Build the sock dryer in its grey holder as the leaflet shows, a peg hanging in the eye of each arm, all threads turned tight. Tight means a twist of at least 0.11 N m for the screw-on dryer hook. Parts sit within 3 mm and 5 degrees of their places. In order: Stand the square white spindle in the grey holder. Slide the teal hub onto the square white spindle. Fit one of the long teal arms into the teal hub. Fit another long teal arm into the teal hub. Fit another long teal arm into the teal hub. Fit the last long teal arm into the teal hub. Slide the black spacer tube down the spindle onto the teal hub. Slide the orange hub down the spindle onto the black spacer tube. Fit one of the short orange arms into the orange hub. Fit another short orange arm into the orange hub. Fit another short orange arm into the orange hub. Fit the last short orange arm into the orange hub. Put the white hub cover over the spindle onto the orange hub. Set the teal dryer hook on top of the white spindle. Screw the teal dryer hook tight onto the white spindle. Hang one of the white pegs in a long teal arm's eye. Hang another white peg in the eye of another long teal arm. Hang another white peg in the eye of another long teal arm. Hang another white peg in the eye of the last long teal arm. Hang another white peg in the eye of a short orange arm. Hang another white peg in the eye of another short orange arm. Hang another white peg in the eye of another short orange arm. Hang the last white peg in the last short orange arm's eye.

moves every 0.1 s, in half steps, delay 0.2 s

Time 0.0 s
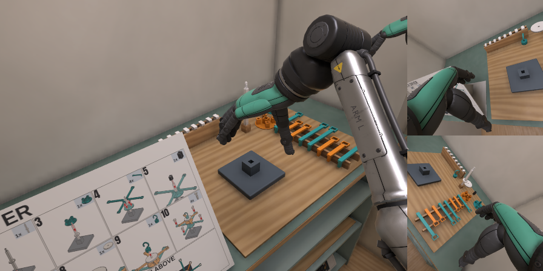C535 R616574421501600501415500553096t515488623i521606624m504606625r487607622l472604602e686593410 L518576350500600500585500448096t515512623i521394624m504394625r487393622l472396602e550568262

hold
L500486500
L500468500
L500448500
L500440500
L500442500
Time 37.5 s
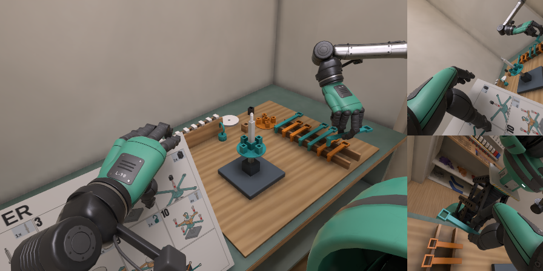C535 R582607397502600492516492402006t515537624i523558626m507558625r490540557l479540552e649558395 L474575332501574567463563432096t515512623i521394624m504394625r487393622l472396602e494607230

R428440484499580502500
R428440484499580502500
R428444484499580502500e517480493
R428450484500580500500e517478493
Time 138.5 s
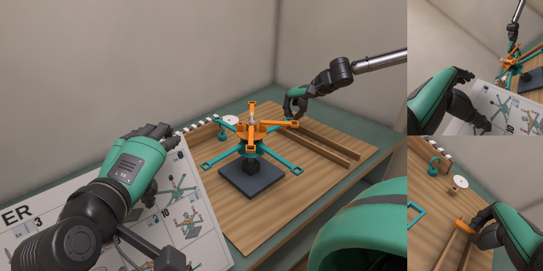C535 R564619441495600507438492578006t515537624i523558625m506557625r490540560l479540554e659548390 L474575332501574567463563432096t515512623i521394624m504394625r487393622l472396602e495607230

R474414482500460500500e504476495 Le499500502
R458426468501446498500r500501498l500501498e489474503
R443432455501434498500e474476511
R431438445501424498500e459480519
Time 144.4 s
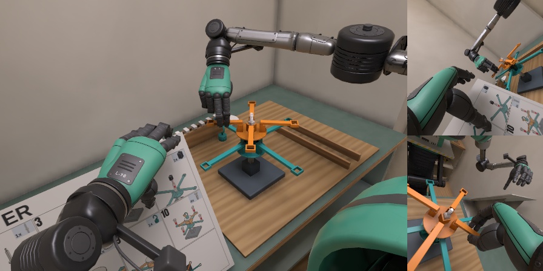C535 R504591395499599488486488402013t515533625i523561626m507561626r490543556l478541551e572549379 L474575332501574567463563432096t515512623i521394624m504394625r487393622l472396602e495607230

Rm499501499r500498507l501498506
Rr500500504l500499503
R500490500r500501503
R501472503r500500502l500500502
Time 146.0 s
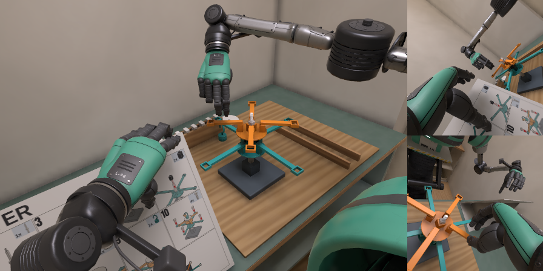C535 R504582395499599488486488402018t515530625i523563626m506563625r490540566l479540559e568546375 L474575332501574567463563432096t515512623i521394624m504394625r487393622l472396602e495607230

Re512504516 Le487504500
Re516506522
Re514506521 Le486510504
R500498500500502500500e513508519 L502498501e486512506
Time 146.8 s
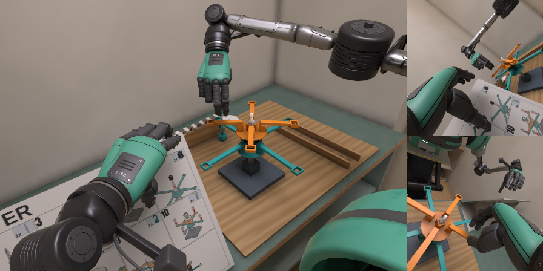C535 R504582395499599489485489402018t515530625i523563626m506563625r490540566l479540559e572548381 L474575332501574567463563431096t515512623i521394624m504394625r487393622l472396602e490610230

Re505510510 Le486512506
Re503510509 Le486510504
hold
Re501506504 L500500500e492506504
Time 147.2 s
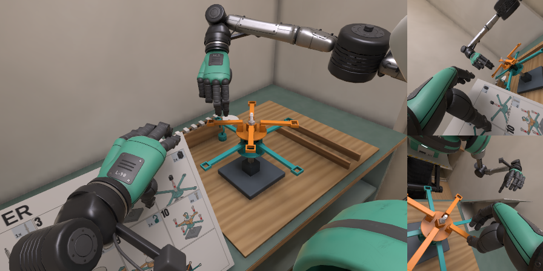C535 R504582395499599489485489402018t515530625i523563626m506563625r490540566l479540559e573550383 L474575332501574567463563431096t515512623i521394624m504394625r487393622l472396602e487612232

R500500500 L500500500e495504503
Le497504501
hold
hold
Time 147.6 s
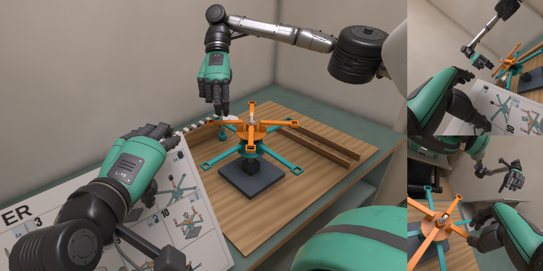C535 R504582395499599489485489402018t515530625i523563626m506563625r490540566l479540559e573551384 L474575332501574567463563432096t515512623i521394624m504394625r487393622l472396602e486613232

R503500499
hold
hold
Rt500497501i500504501m500498499
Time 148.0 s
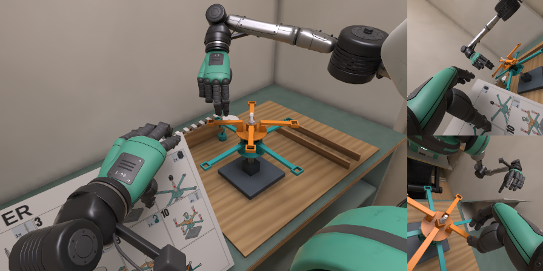C535 R504582395499599489485489402018t515530625i523563626m506563625r490540566l479540559e574551384 L474575332501574567463563432096t515512623i521394624m504394625r487393622l472396602e486613232

Rt500486502i499517503m499488489
Rt500471501i498531501m499482472
Rt500464498i494535497m499482460
Rt500470496i494526495m501494464
Ri494514497m501499477
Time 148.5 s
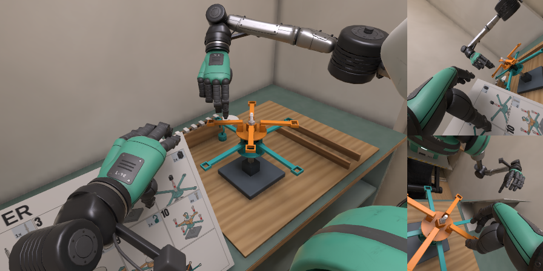C535 R504582395499599489485489402040t515511627i522586628m505547606r490540566l479540559e574551384 L474575332501574567463563432096t515512623i521394624m504394625r487393622l472396602e486613232

hold
hold
hold
R499498502500502500500t501502501i500499500m500500499
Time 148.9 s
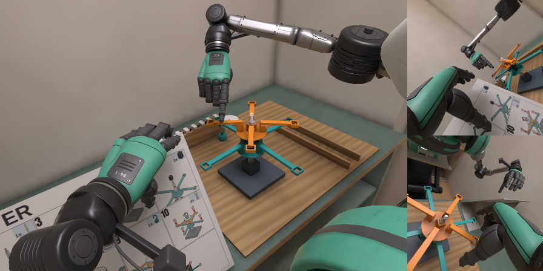C535 R504582395499599489485489402072t515488623i516605624m506544575r490540566l479540559e574551384 L474575332501574567463563432096t515512623i521394624m504394625r487393622l472396602e486613232

R502492513500512500500t500511502i499495501
R504486528501528498500i500495501
R507496552501550496500t500508501i500497500
R508510569501566496500i500501499
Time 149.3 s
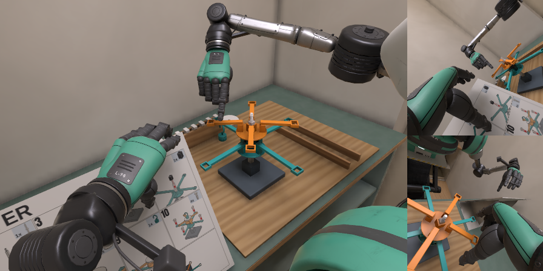C535 R504581398499599489476489403059t515496625i515597626m506544574r490540566l479540559e576551386 L474575332501574567463563432096t515512623i521394624m504394625r487393622l472396602e486613232

R510520581499576496500e579504550
R510520581501578496500e583498543
R510524581501578496500i500504498e575496536
R509526578501578496500i500504498e571500529
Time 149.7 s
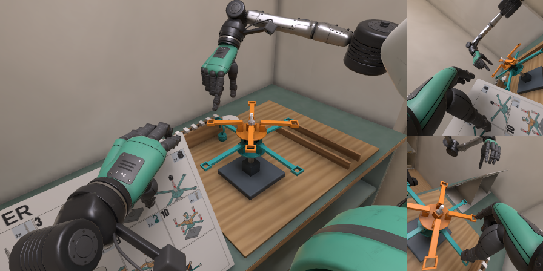C535 R506584412498600490433491426055t515498625i515593627m506544574r490540566l479540559e589551394 L474575333501574567463563432096t515512623i521394624m504394625r487393622l472396602e486613232

R508532580501578496500t500506501i500502500e565500520
R508536580503578497500t499500500i500507498e558496516
R510544583501578498500i500504498e546496512
R511552585499578497500t500497499i500501498
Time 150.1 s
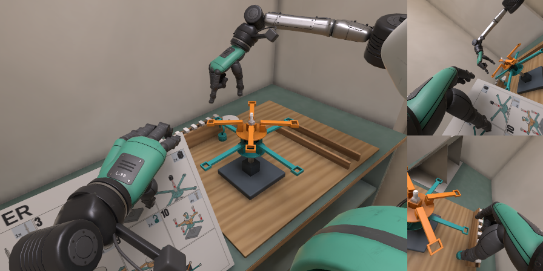C535 R508590428497600493405495470053t515501625i515595627m506544574r490540566l479540559e602551399 L474575332501574567463563432096t515512623i521394624m504394625r487393622l472396602e486613232

R510564587499578497500t500503500i500497501
R508572587499578497500t501515501i500486502m500500497r500501498l500500498
R508580587499576497500t500499500i500499500m500499500r500500501l500499500e490506497
R510582587498576499500m500500501r500500501e471508497
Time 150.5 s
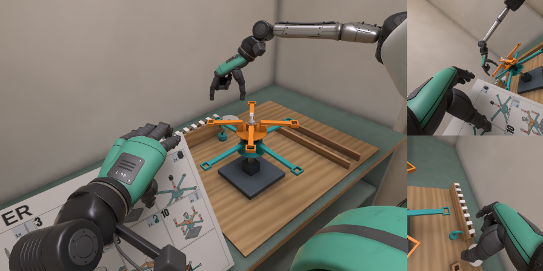C535 R509602445496600493403497524051t515503625i515594627m506544574r490540566l479540559e606552400 L474575332501574567463563432096t515512623i521394624m504394625r487393622l472396602e486613232

R510582587499578497500r500500501l500500501
R508582582499576497500
R503570564501558498500
R503560543501538498500
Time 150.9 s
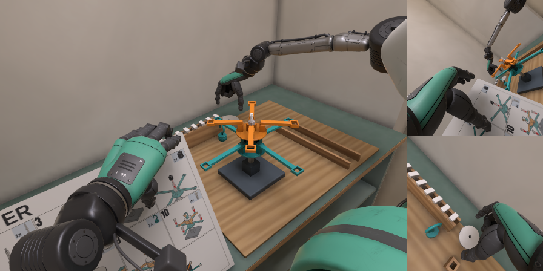C535 R511619462494600493428501569056t515499625i515595625m506544575r490540566l478539559e598555398 L474575332501574567463563432096t515512623i521394624m504394625r487393622l472396602e486613232

R502542521503520499500
R500526506
R500512500
R500508500
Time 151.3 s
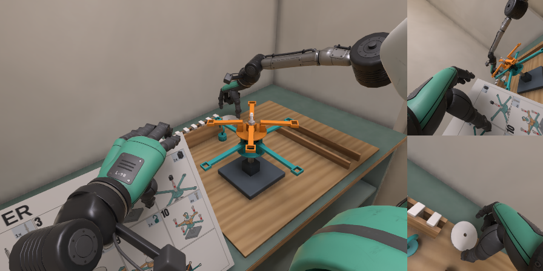C535 R512628468493600494442501581056t515498624i515595625m506544575r490540566l478539559e592561397 L474575332501574567463563432096t515512623i521394624m504394625r487393622l472396602e486613232

R500504500
hold
hold
hold
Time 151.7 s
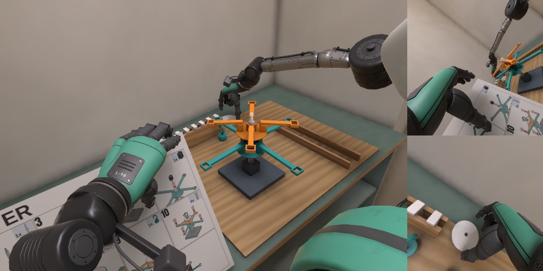C535 R512629468494600495442500581056t515498624i515595625m506544575r490540566l478539559e591561397 L474575332501574567463563432096t515512623i521394624m504394625r487393622l472396602e486613232

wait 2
R499516497498500499500
R497534497
R495542496
R496532499
R500516500
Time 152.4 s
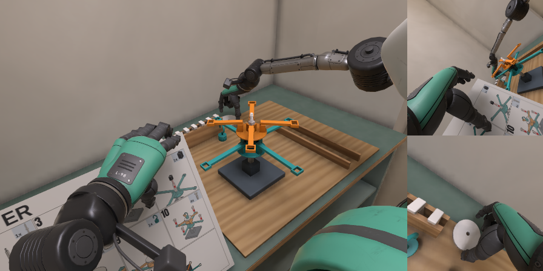C535 R511633468494600494441502581056t515498624i515596625m506544575r490540566l478539559e590565396 L474575332501574567463563432096t515512623i521394624m504394625r487393622l472396602e486613232

hold
hold
R500500500
hold
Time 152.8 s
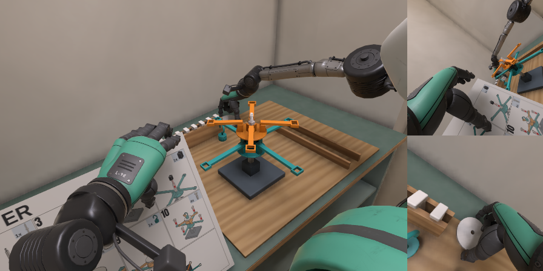C535 R511636468494600494442501581056t515498624i515596625m506544575r490540566l478539559e589567396 L474575332501574567463563432096t515512623i521394624m504394625r487393622l472396602e486613232

Rt500505500i500495500
hold
Ri500495500
Rt500505500i500495500
Rt500505500i500495500
Rt500505500i500495500
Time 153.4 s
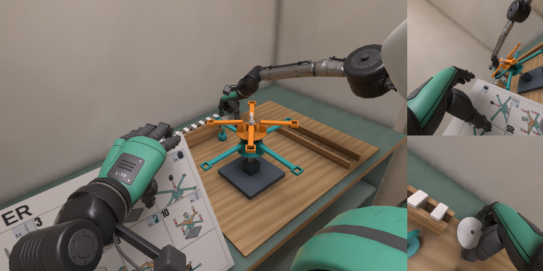C535 R511636467494600494442502581051t515501624i515590625m506544575r490540566l478539559e589567396 L474575332501574567463563432096t515512623i521394624m504394625r487393622l472396602e486613232

Rt500504500i500498500m500500499
Rt500508501i500494501m500500497r500500498l501500499
R500488500t500509501i500493501r500500497l501500497
R500464500t500510501i500492500m500500497
R499436502m500500497r500500497
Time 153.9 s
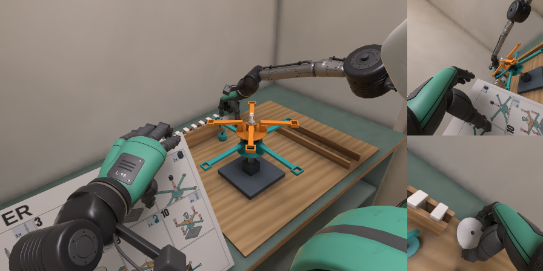C535 R511636467494600494442502581049t515502624i515588626m506544573r490540565l479539559e589566396 L474575332501574567463563432096t515512623i521394624m504394625r487393622l472396602e486613232

R500416500m500500497r500500497l500500498
R501406496i501492500m500500497l500500498
R502402492m500500497r500500497l500501498
R504404480498500499500
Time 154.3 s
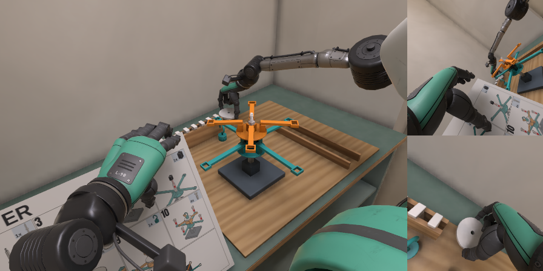C535 R511623468494600494442501581048t515503625i515588625m506544569r490540561l479539555e592558397 L474575332501574567463563432096t515512623i521394624m504394625r487393622l472396602e486613232

R506406462m500500497r500501498l500501498
R508412442
R509418423
R514426410t501508500m500501499r500501499l500501499
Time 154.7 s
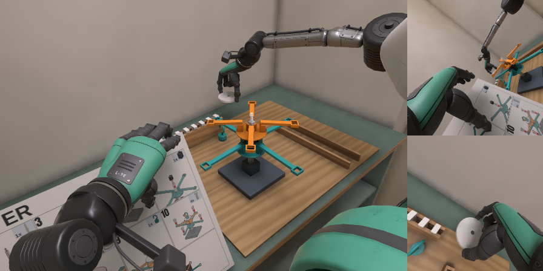C535 R512604462494600494442501581048t515503625i515588625m506544566r490541559l478541553e600545397 L474575333501574567463563432096t515512623i521394624m504394625r487393622l472396602e486613232

R514430404
R515438400
R513444397e548460486
R515452393
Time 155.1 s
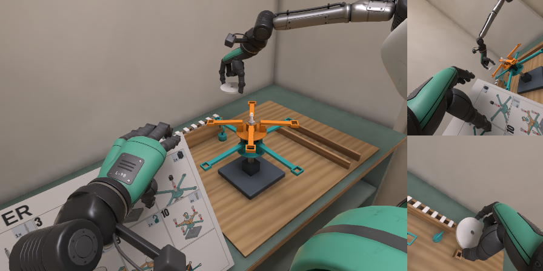C535 R514589445493600495442501581048t515503624i515588625m506545564r490542558l478542552e611532394 L474575332501574567463563432096t515512623i521394624m504394625r487393622l472396602e486613232

R515460392
R516470388
R516480383e526464477
R516488381e520464475
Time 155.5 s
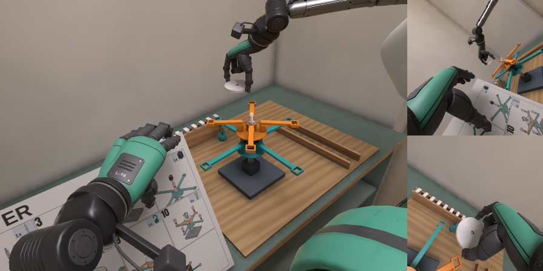C535 R517580424493600495442500581048t515503624i515588625m506545564r490542558l478542552e620525391 L474575332501574567463563432096t515512623i521394624m504394625r487393622l472396602e486613232

R514494381e514466475
R514500395e507474479
R511508418e501488490
R508514448e499504504
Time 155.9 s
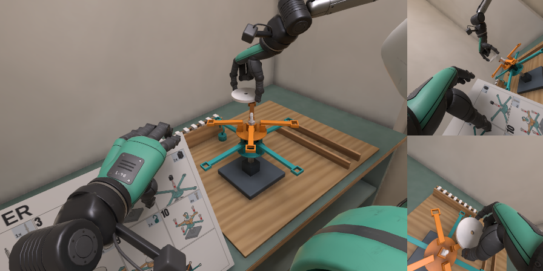C535 R520578400493600495442500581048t515503624i515588625m506545564r490542558l478542552e623519386 L474575332501574567463563432096t515512623i521394624m504394625r487393622l472396602e486613232

R501516475e496514511
R500514494e496514511
R500510500498500499500
hold
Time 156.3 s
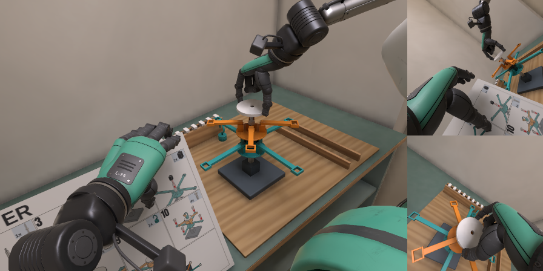C535 R521580391494600495442501581048t515503624i515588625m506545564r490542558l478542552e623520387 L474575332501574567463563432096t515512623i521394624m504394625r487393622l472396602e486613232

hold
hold
R500506500500498500500
R498512499502494501500
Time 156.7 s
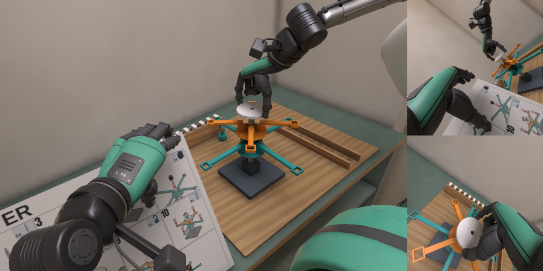C535 R521581391494600494442501581048t515503624i515588625m506545564r490542558l478542552e623521388 L474575332501574567463563432096t515512623i521394624m504394625r487393622l472396602e486613232

R498514499
R500510500
R502506501
R500504500
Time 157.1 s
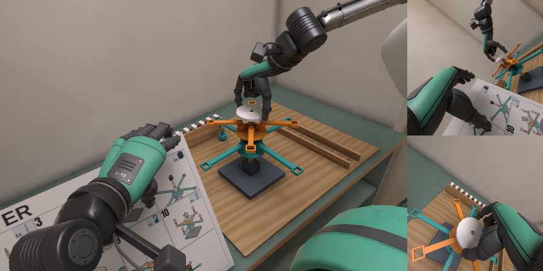C535 R521583391494600495440500580048t515503624i515588625m506545564r490542558l478542552e623521388 L474575332501574567463563432096t515512623i521394624m504394625r487393622l472396602e486613232

R500502500
hold
hold
R500508500
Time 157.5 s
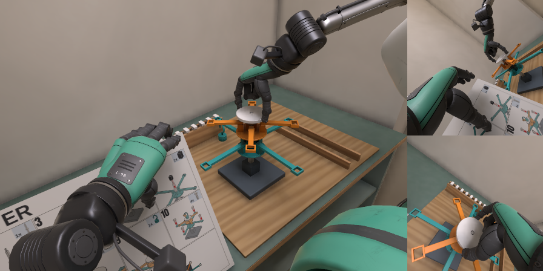C535 R521584391494600495440500580048t515503624i515588625m506545564r490542558l478542552e623522388 L474575332501574567463563432096t515512623i521394624m504394625r487393622l472396602e486613232

R500518500
R502520501
R500514500
hold
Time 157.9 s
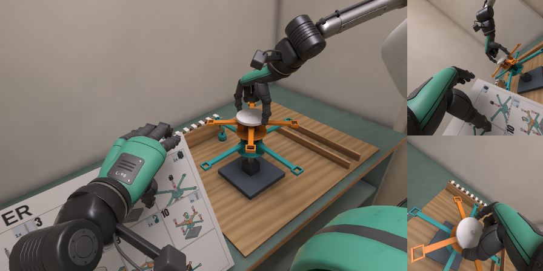C535 R521587392494600495439500580048t515503624i515588625m506545564r490542558l478542552e622522389 L474575332501574567463563432096t515512623i521394624m504394625r487393622l472396602e486613232

R501504498
hold
hold
hold
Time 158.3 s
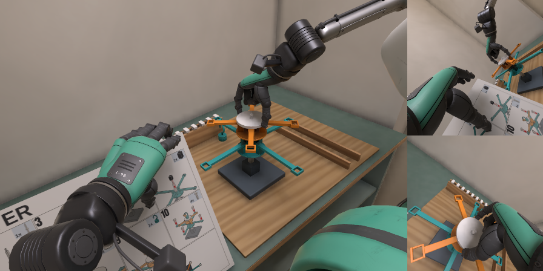C535 R521588391494600495440500580048t515503624i515588625m506545564r490542558l478542552e622523389 L474575332501574567463563432096t515512623i521394624m504394625r487393622l472396602e486613232

Rt499504500i500496500
Rt499500500i500500501
Rt500499500i500501500
Rt500498500i500501500
Rt500498500i500502500
Rt500497500i500503500
Rt500495500i500506500m500499504r500500502l500499501
